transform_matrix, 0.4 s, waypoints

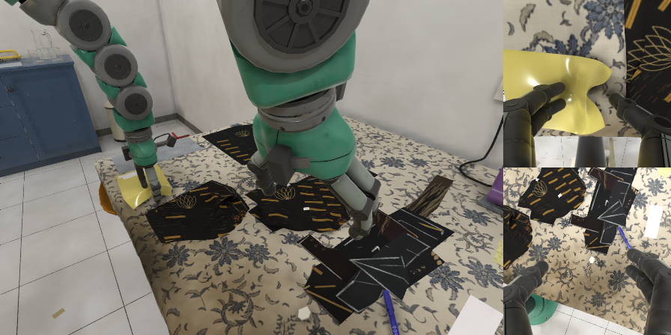R 679 -330 973, 35 21 -91, 50 -87 0, 100, tips 0 -59 146, 12 58 147, -12 58 147. L 522 98 770, 1 4 -100, 12 -99 -4, 54, tips 0 36 145, 12 -35 147, -12 -35 146. Camera 503 -536 1180, 37 77 -52, 90 -44 -1
right matrix: 0.793 0.500 0.349 0.679 0.456 -0.866 0.205 -0.330 0.405 -0.003 -0.914 0.973; gripper: 0.100; thumb: 0.000 -0.059 0.146; index: 0.012 0.058 0.147; middle: -0.012 0.058 0.147
left matrix: 0.993 0.116 0.007 0.522 0.115 -0.993 0.040 0.098 0.011 -0.039 -0.999 0.770; gripper: 0.054; thumb: 0.000 0.036 0.145; index: 0.012 -0.035 0.147; middle: -0.012 -0.035 0.146

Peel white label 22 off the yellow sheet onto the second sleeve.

right matrix: 0.792 0.500 0.349 0.679 0.456 -0.866 0.205 -0.330 0.405 -0.004 -0.914 0.973; thumb: 0.000 -0.059 0.145
left matrix: 0.993 0.115 0.007 0.522 0.114 -0.993 0.039 0.096 0.011 -0.038 -0.999 0.770; thumb: 0.000 0.036 0.146; middle: -0.012 -0.035 0.147
